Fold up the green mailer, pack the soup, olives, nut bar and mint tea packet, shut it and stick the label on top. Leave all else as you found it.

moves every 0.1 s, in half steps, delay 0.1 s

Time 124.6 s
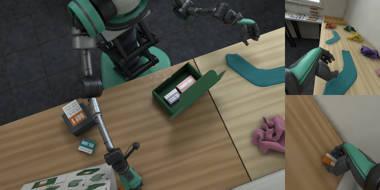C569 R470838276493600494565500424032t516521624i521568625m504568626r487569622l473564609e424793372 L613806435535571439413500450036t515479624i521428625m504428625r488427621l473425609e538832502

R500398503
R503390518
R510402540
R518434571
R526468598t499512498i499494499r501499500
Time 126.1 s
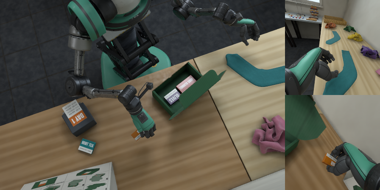C569 R488811334493600494565500424032t515521624i521568626m504568626r488569622l473564609e408807381 L613806435535571439413500450036t515479624i521428625m504428625r488427621l473425609e538832502

R570506597
R575508594500502500500
R580510590
R582510586
R583512585
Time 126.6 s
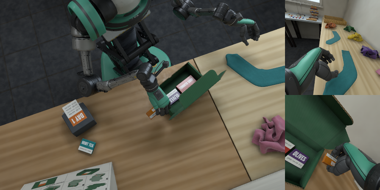C569 R507813360493600494564500424032t515521624i521568626m504568626r488569622l473564609e426812384 L613806435535571439413500450036t515479624i521428625m504428625r488427621l473425609e538832502

R583512585502498499500
R582510586t498512497
R581510585e577492523
R579510583e570474507
R575508577e562458496
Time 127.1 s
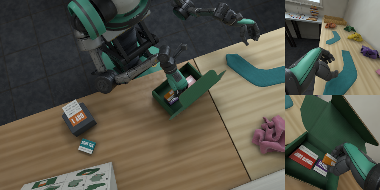C569 R528816382493600494565500424032t514521624i521568626m504568626r488569622l473564609e445811389 L613806435535571439413500450036t515479624i521428625m504428625r488427621l473425609e538832502

R558508561e548458491
R541504545e535464494
R520502523e518480497
R508500507t500511498m501495498r499499500
R500500500
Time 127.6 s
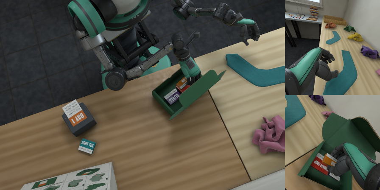C569 R539818393493600494565500424032t514521624i521568626m504568626r488569622l473564609e453804388 L613806435535571439413500450036t515479624i521428625m504428625r488427621l473425609e538832502

hold
hold
R508516507e502494496
R514534512e502492493
R512560509e493504498
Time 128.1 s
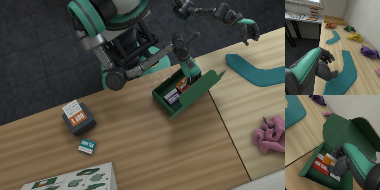C569 R540820394493600495565500424032t514521624i521568626m505568626r487569622l473564609e453803387 L613806435535571439413500450036t515479624i521428625m504428625r488427621l473425609e538832502

R505576504
R500570500
R499548498
R499522498
hold
